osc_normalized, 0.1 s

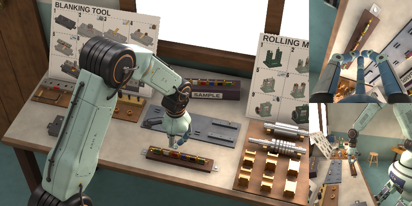R 392 -215 868, 0 1 -100, 99 -14 0, 5, tips 0 -11 147, 9 5 147, -9 6 146. Camera -641 -396 2171, 67 16 -73, 18 -98 -5

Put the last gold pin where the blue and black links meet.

[0.100, -0.111, 0.003, 0.000, 0.000, 0.000, 0.80, 0.000, 0.000, 0.000, 0.000, 0.000, 0.000, 0.000, 0.000, 0.000]
